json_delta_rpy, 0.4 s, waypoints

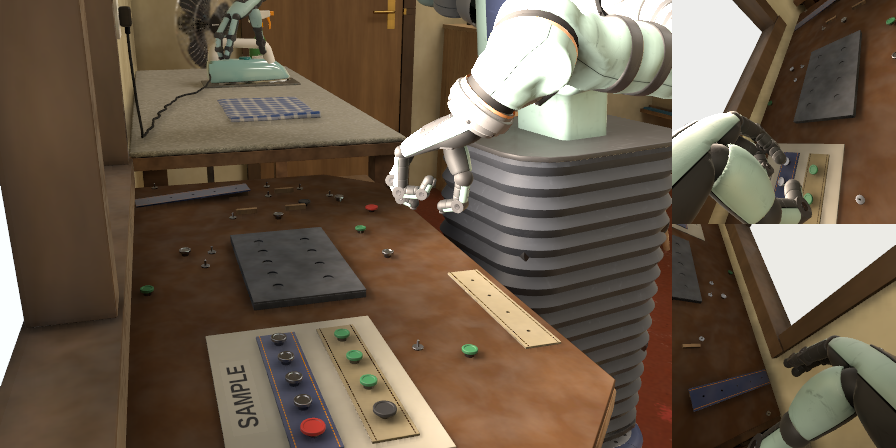R 523 -295 280, -1 0 -100, 91 43 -1, 81, tips 13 -10 103, 18 89 104, 3 90 105. L 557 425 178, -1 0 -100, -61 79 1, 11, tips 15 -23 90, 15 -56 92, 5 -37 63. Base. Camera 926 990 406, -40 -85 -34, -91 42 0

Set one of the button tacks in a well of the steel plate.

{"right": {"position": {"x": 0.1, "y": 0.2, "z": -97.9}, "thumb": {"thumb_x": -0.1, "thumb_y": 0.0, "thumb_z": 0.0}}, "left": {"position": {"x": 0.1, "y": -0.2, "z": -97.9}, "rotation": {"roll": -0.1, "pitch": 0.0, "yaw": 0.0}, "thumb": {"thumb_x": -0.2, "thumb_y": 0.3, "thumb_z": 0.1}, "index": {"index_x": 0.0, "index_y": -0.1, "index_z": 0.0}, "middle": {"middle_x": 0.0, "middle_y": 0.0, "middle_z": 0.1}}, "base": {"forward": -0.1, "left": 0.1, "turn_left": 0.0}}
